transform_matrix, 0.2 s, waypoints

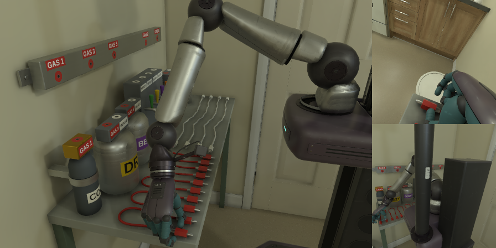R 380 305 5, -31 0 -95, 6 100 -2, 17, tips 19 24 107, 17 69 107, 6 44 74, -10 40 66, -21 39 60. Base. Camera 239 761 508, 23 -88 -41, -97 -26 0
matrix: -0.950 0.057 -0.306 0.380 0.061 0.998 -0.003 0.305 0.306 -0.021 -0.952 0.005; gripper: 0.017; thumb: 0.019 0.024 0.107; index: 0.017 0.069 0.107; middle: 0.006 0.044 0.074; ring: -0.010 0.040 0.066; little: -0.021 0.039 0.060
base: 0.000 0.000 0.000

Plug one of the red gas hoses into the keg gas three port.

matrix: -0.949 0.061 -0.309 0.378 0.056 0.998 0.025 0.305 0.310 0.006 -0.951 -0.005; gripper: 0.015; thumb: 0.016 0.026 0.106; index: 0.017 0.068 0.108; ring: -0.010 0.040 0.065
